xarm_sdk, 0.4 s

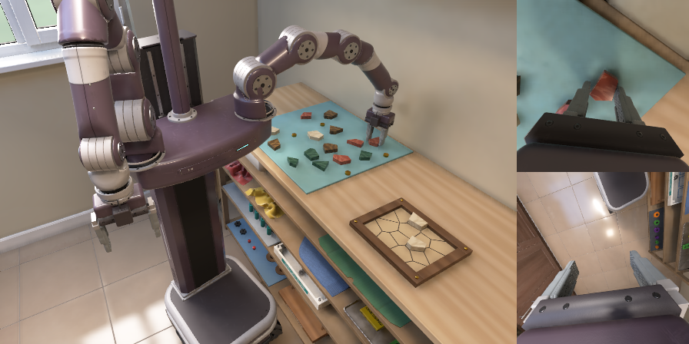R 247 -301 1067, 0 0 -100, 26 96 0, 94. L 182 687 890, 0 0 -100, 99 14 0, 45. Base. Camera 847 -403 1645, -64 48 -60, 62 79 -2
right.set_servo_cartesian([247.4, -300.8, 1067.3, 179.8, 0.0, 164.7])
right.set_gripper_position(850)
left.set_servo_cartesian([182.4, 686.7, 889.8, -179.9, 0.1, 98.0])
left.set_gripper_position(406)
base.move(0.0, 0.0, 0.0)

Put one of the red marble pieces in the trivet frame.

right.set_servo_cartesian([247.3, -300.8, 1067.4, 179.8, 0.0, 164.7])
left.set_servo_cartesian([182.3, 686.8, 892.6, -179.8, 0.1, 98.0])
left.set_gripper_position(337)
base.move(0.1, -0.1, 0.0)
